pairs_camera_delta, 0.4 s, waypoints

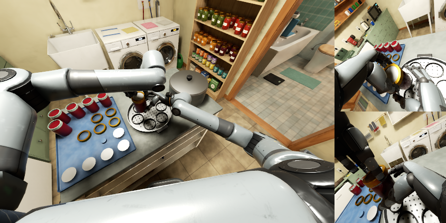R -130 -48 621, -87 47 15, -33 -77 55, 93, tips 17 -8 123, 28 100 125, 6 102 125, -13 40 67. L -146 -81 567, -1 59 81, 98 18 -13, 65, tips 17 -7 124, 27 -88 125, 6 -89 125, -14 -43 56. Camera 643, 0 -59 -81

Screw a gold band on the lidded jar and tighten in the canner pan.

R: position x=-22 y=+7 z=-3 rotation rx=+0.5 ry=-0.5 rz=+0.4 grip=-37 thumb thumb_x=+0 thumb_y=+20 thumb_z=+1 index index_x=-2 index_y=-19 index_z=+0 middle middle_x=+0 middle_y=-20 middle_z=+0 ring ring_x=+0 ring_y=+0 ring_z=-1 | L: position x=-1 y=+0 z=-2 grip=-15 thumb thumb_x=+2 thumb_y=-28 thumb_z=-4 index index_x=-1 index_y=+13 index_z=+0 middle middle_x=+0 middle_y=+15 middle_z=-2 ring ring_x=+0 ring_y=+0 ring_z=+0
